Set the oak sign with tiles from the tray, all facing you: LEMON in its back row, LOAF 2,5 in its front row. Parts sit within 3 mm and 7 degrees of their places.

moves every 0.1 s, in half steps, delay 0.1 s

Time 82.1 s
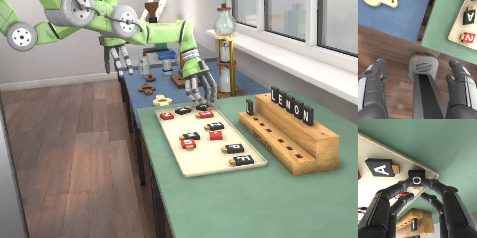C518 R512608629524593472577500564014t519485646i518515646m482515647r482485647e448531590 L437581653507600498545495411126t518574647i518426647m482426647r482574647e362540632

R504504486i500502501
R501500491
R499492494
R498482496t500497501i500505501m500503500r500497500
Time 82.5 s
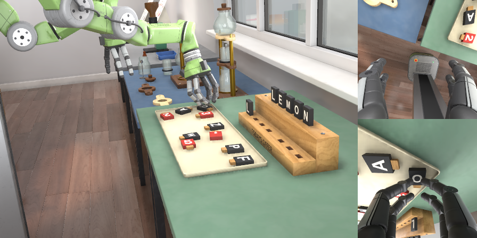C518 R514608627524593472577500564015t519485646i518515646m482515647r482485647e449532589 L437581653507600498545495411126t518574647i518426647m482426647r482574647e362540632

R492474505t500491500i500509500m500509500r500491500
R487474509t500488500i500512500m500512500r500488500
R491480506
Rm500506500r500494500
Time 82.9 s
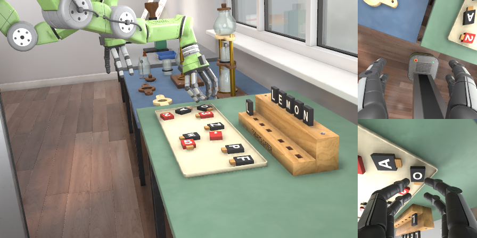C518 R512602629524593472577500564037t519474647i518526647m482525647r482475647e447531589 L437581653507600498545495411126t518574647i518426647m482426647r482574647e362540632

Ri500502500
hold
hold
hold
